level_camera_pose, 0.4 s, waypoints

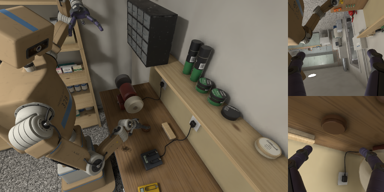R 53 868 630, 50 67 55, -79 9 61, 99, tips 0 -58 146, 0 58 147. L -268 257 724, 40 50 -77, 91 -9 41, 126, tips 0 75 146, 0 -74 147. Camera 958, 5 68 73, 100 -7 0
R513717408550567555421509561099t500500500i500500500 L433564431540550423591491541126t500500500i500500500

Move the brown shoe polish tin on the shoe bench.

R514722408542582538432501573099t500499500
